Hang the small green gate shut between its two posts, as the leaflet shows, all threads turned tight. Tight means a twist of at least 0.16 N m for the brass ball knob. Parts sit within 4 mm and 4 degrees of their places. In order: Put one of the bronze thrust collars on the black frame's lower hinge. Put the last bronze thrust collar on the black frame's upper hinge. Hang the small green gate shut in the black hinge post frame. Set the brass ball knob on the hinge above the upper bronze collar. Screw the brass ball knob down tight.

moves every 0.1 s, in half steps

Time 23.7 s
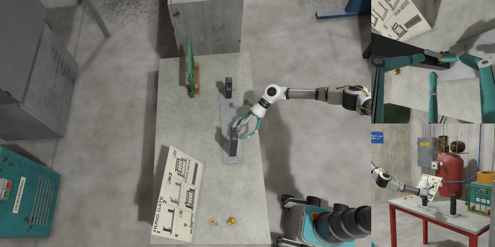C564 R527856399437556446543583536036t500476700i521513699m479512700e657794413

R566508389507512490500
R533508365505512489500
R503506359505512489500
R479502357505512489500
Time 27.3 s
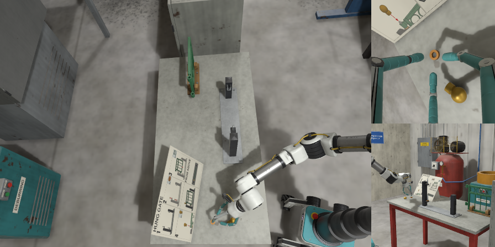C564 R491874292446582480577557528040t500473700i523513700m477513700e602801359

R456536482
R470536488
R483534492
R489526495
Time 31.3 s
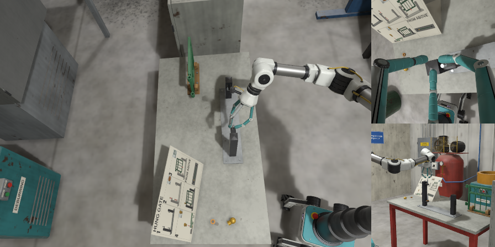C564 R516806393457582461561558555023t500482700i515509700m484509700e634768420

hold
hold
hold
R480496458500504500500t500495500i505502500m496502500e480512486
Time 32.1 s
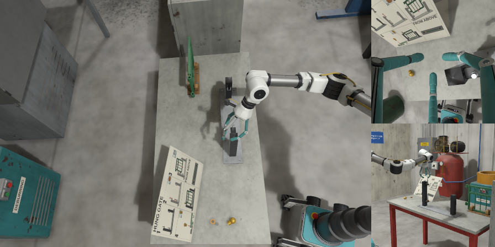C564 R507809376456582464564557551040t500473700i523513700m477513700e626771415

R468552372501512501500
R477564374500512500500
R484570376499510501500
R492574378499510501500
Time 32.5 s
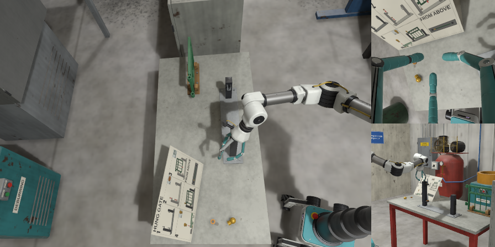C564 R503820356453582467567557547040t500473700i523513700m477513700e620776409

R497576380500510500500
R501580381500512500500
R502582383500512500500
R504584384501512501500
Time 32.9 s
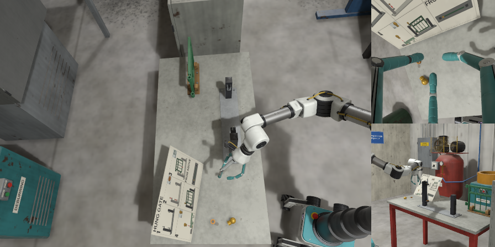C564 R503833337451582470570557542040t500473700i523513700m477513700e617783401

R505584385501512501500
R504582384501512501500e482554435
R504584384500512500500
R500582383500512500500
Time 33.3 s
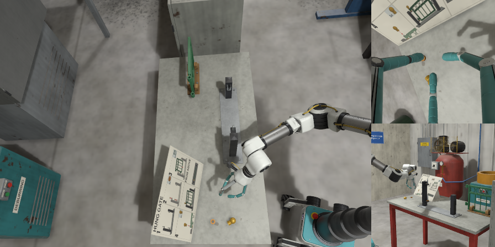C564 R503848319449582474573557538040t500473700i523513700m477513700e613792391

R495584384500514500500
R487586387501514501500
R477586394501516501500
R472582414501514501500
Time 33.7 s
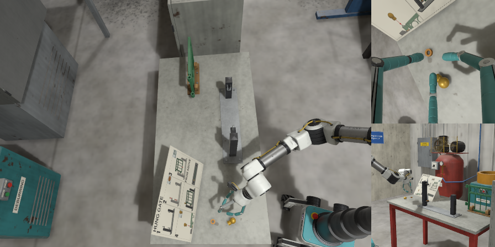C564 R501861303448582478576557532040t500473700i523513700m477513700e608799376

R469574437500514500500
R478548465
hold
R499506496
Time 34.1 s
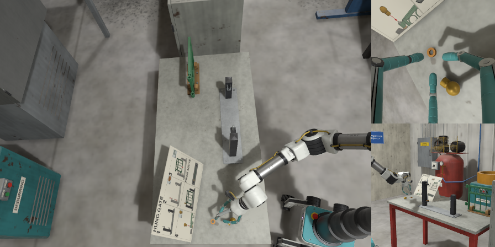C564 R496871295447582481578557528040t500473700i523513700m477513700e605802365

hold
hold
R480512489500500503500
R463526481
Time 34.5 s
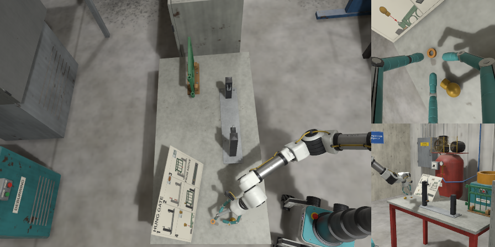C564 R495872294446582481577557528040t500473700i523513700m477513700e605802364

R447536474
R447538477
R457536481
R471536486
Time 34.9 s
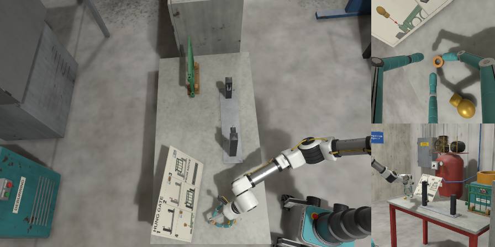C564 R486878291446582481577558528040t500473700i523513700m477513700e600800355

R483532492
R490526493
R494516497
hold
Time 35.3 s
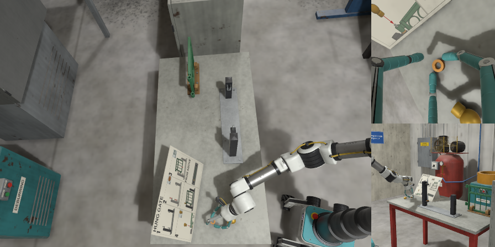C564 R484882290445582481577558528039t500473700i523512699m477512699e598800350

R500504497
Ri501502500m499502500
hold
hold
R503502500t500506500i497499501m503499501
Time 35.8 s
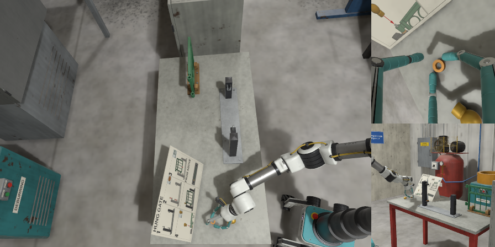C564 R484882290445581481577558528039t500473700i523512699m478512699e598800349

hold
Rt500506500i496499501m503499501
Rt500504500i495499500m504499500
Rt500503499i497500499
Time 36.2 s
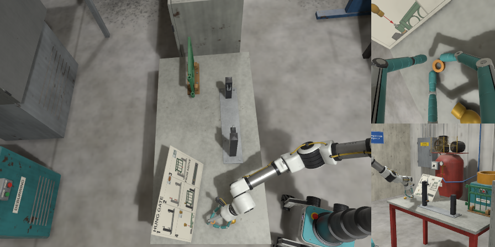C564 R484883290445581481577558528029t500481700i519510700m481510699e598800349

Rt500507498i492496498m509496498
R503488503t500508498i489495497m511495497
R504466510t500507498
R509442531500498500500t500495502i499502501m501502501
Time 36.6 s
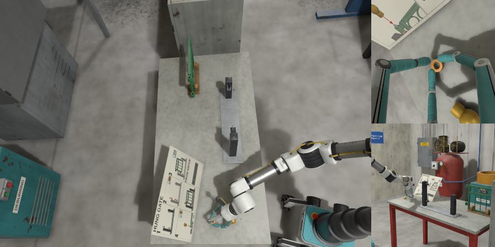C564 R484882291446582481577558528018t500489697i516506699m483507699e598800351

R519428561t500493502i499503501
R528422589500496500500i498504501
R533420604500496500500m503501499
R534418606500494500500
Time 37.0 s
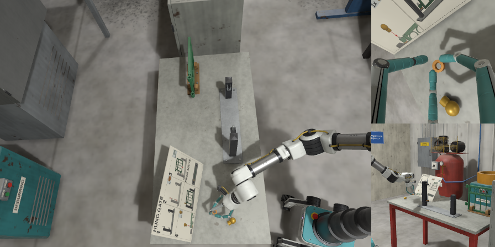C564 R487871301446582480576558529026t500482699i517510700m482510700e602799366

R533414604500492500500i497500499
R531406597500490500500i497499499m503499499
R530400590500490500500i496499498m504499499
R528394583500490497500i496498499
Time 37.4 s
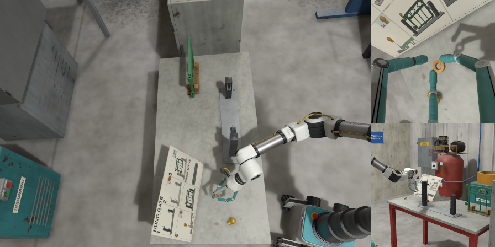C564 R493857318446581478575558532026t500482699i517511700m483510700e609794384

R527388576500488497500i496498499
R524384573500486500500i496498499m505498499
R527384573500486500500
R528388577500486500500i495499498
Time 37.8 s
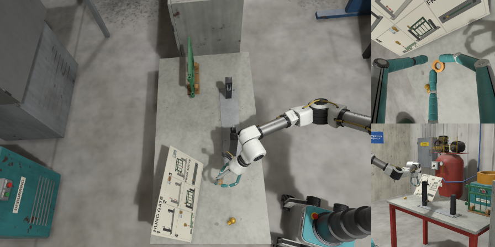C564 R497836333448581474572558537025t500482699i517509700m483510700e613786396

R530394584500486497500
R530402593500486497500i494499498m505499498
R533412601500484500500e539464552
R534424608500484500500m506498498
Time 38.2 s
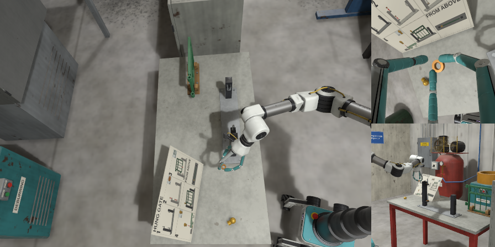C564 R502820348451582470569558543025t500482699i517509699m483509700e618778406

R537434614500484500500
R537444620500486500500i494499499m507498499
R536452624500486500500
R537460625500486500500i493499499
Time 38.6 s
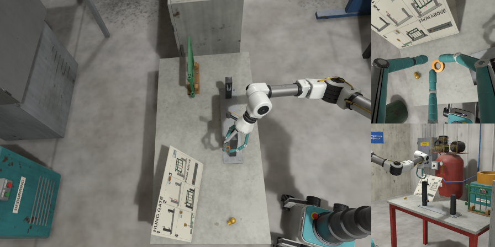C564 R508810368454582466565558549024t500482699i517509700m484509700e626773413

R537464628500486500500m507499498
R537474620501488499500
R533482604501490499500
R524490573500492500500i492499498
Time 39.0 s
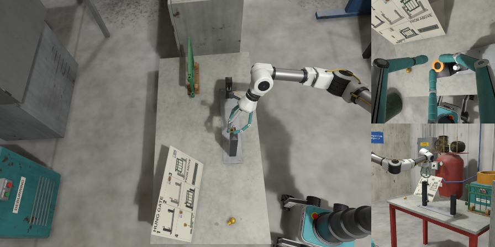C564 R514806388457582462562558554024t500482699i517509700m484509700e632769418

R515496539
R506496514500498500500
Ri491499497
Rm507500498
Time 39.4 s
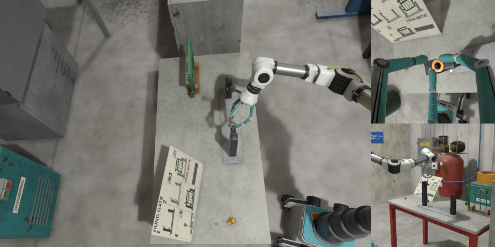C564 R516806394457582461561558555024t500482699i517509700m484509700e634768419

R501498496m508500498
hold
hold
Ri491499498
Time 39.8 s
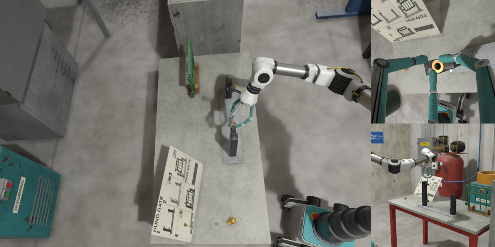C564 R516806394457582461561558555024t500482699i516509699m483510700e633768419

R503498497
R504502496m509498497
R506506494
R503510494501502499500m510498497
R501512496
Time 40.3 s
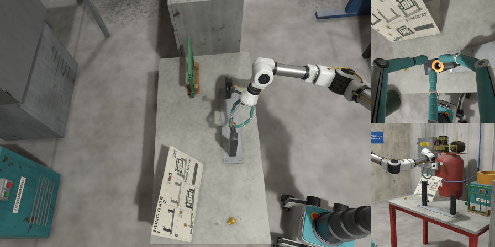C564 R516807394458582461561557555024t500482699i516509700m484509699e634769419

R501514496
R503516497i490499498
R503518497
R503520497i490498497
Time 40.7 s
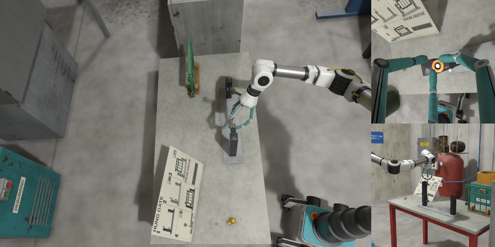C564 R516810394458582462561557555024t500482699i516510700m484509699e634770419

R503524497
R501528496i489498497m510498498
R500528497
R500528497
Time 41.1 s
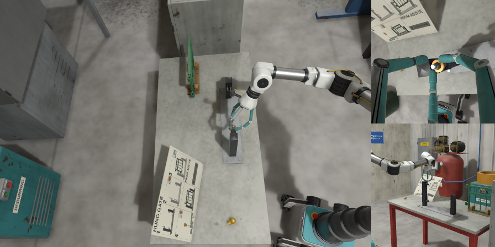C564 R516814394458582462562557555024t500482699i516509700m484509700e635772419

R503526497
R503524497m511498497
R503520497
R500516497i491501498
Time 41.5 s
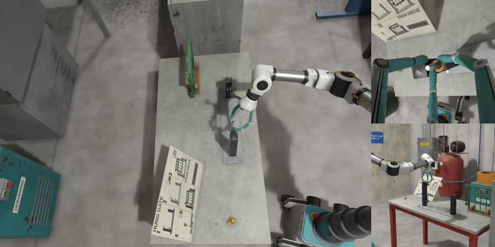C564 R516819394458582462561557555021t500482699i514507699m485508699e635773418

R500512497
Ri492502498
Ri492503499
Ri493504499
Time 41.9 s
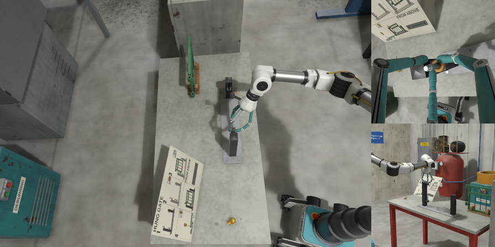C564 R516819394457582462561557555021t500482699i514506698m484508699e635773418

Rm510500497
Ri493505500
Ri494505500
Rt500498500i495507500m508501498
Rt500493500i501510500m503504498
